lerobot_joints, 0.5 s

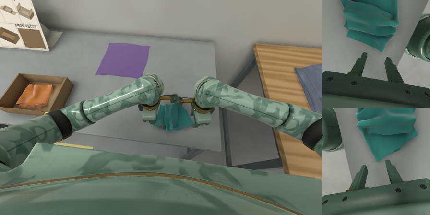R joints 50 31 -77 111 88 -113 10, 351 -106 852, -2 0 -100, 98 20 -2, 45. L joints 35 21 -61 110 85 -130 25, 344 71 852, 1 -1 -100, -100 -2 -1, 45. Torso joints 383. Base. Head 7 63. Camera 114 8 1399, 45 5 -89, 12 -99 0
{"right_j1.pos": 50.3, "right_j2.pos": 31.1, "right_j3.pos": -77.1, "right_j4.pos": 110.9, "right_j5.pos": 88.4, "right_j6.pos": -112.5, "right_j7.pos": 10.0, "right_grip.pos": 41, "left_j1.pos": 35.4, "left_j2.pos": 20.9, "left_j3.pos": -61.3, "left_j4.pos": 110.0, "left_j5.pos": 84.8, "left_j6.pos": -130.4, "left_j7.pos": 25.3, "left_grip.pos": 41, "t1.pos": 382.9, "forward.pos": 0.0, "left.pos": 0.0, "turn_left.pos": 0.0, "pan.pos": 6.9, "tilt.pos": 63.0}

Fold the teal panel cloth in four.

{"right_j1.pos": 46.9, "right_j2.pos": 28.8, "right_j3.pos": -78.2, "right_j4.pos": 107.0, "right_j5.pos": 80.9, "right_j6.pos": -107.9, "right_j7.pos": -1.6, "right_grip.pos": 32, "left_j1.pos": 32.4, "left_j2.pos": 18.0, "left_j3.pos": -63.3, "left_j4.pos": 105.6, "left_j5.pos": 76.4, "left_j6.pos": -124.8, "left_j7.pos": 21.2, "left_grip.pos": 32, "t1.pos": 382.8, "forward.pos": 0.0, "left.pos": 0.0, "turn_left.pos": 0.0, "pan.pos": 6.9, "tilt.pos": 63.0}
